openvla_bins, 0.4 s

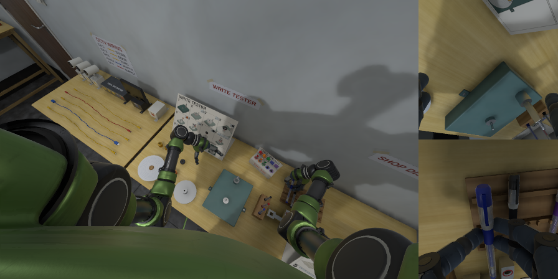R 469 269 898, -1 69 72, 87 36 -33, 8, tips 0 -13 146, 12 12 147, -12 12 147. L -3 104 899, 35 67 66, 94 -29 -20, 126, tips 0 75 145, 12 -74 147, -12 -74 147. Base. Camera 977, 0 -50 -87

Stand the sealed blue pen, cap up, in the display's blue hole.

114 105 117 178 119 107 0 128 128 128 128 128 128 128 128 128 128 128 128 128 128 128 255 128 128 128 128 128 128 128 128 128 128 128 128
